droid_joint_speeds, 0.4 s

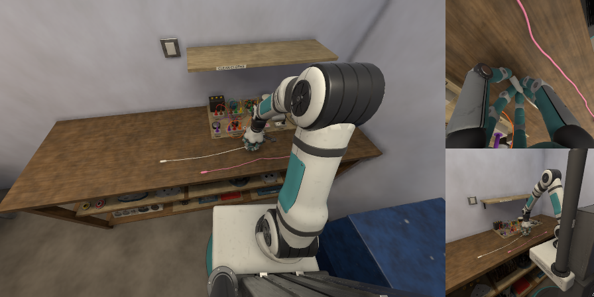R joints 0 20 119 2 40 -98, 512 9 38, 0 2 -100, -12 99 2, 28, tips 0 -37 146, 11 -4 149, 8 12 147, -9 12 147, -12 -3 149. Torso joints 587. Base. Camera 15 185 723, 58 -2 -81, -3 -100 0

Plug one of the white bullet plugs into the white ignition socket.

[0.00, -0.03, 0.00, 0.00, 0.03, 0.00, 0.84, 0.000, 0.000, 0.000, -0.003, -0.003, 0.000, 0.000, 0.000, 0.000, 0.004, -0.001, -0.002, 0.010, -0.003, -0.005, 0.000, 0.000, 0.000, 0.000]
